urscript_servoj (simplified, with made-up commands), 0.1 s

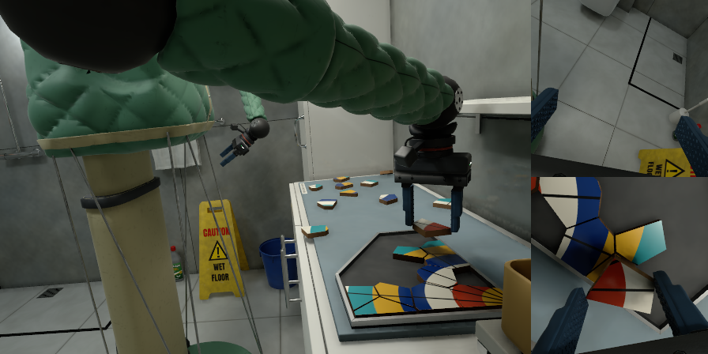R joints 61 56 -83 108 -111 79 -8, 689 -301 82, 0 0 -100, -88 48 0, 62. L joints 7 97 -72 141 91 -77 63, 64 433 122, -82 -14 -55, -29 94 20, 110. Torso joints 858. Camera 515 -878 305, -20 96 -20, 98 18 -11
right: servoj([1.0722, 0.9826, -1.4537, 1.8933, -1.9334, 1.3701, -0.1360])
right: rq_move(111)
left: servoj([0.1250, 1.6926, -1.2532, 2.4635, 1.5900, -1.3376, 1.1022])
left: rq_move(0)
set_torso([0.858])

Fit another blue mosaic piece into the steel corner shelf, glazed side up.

right: servoj([1.0666, 1.0367, -1.4385, 1.8280, -1.9057, 1.3363, 0.0159])
right: rq_move(130)
left: servoj([0.1247, 1.6913, -1.2534, 2.4615, 1.5898, -1.3382, 1.1012])
